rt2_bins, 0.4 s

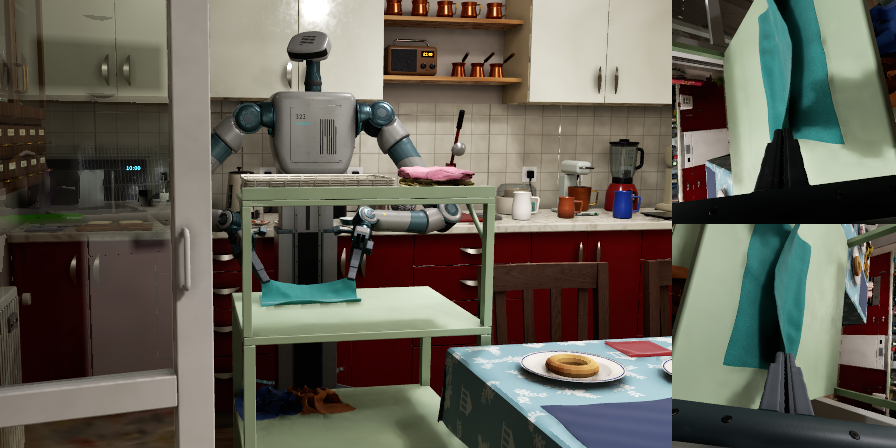R 541 -231 858, 71 35 -61, 65 0 76, 2. L 539 37 857, 71 -34 -61, -65 0 -76, 2. Base. Camera 2793 -467 1301, -97 20 -12, 20 98 1

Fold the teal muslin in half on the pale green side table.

0 115 130 119 129 121 127 255 115 130 119 127 122 128 255 128 128 128
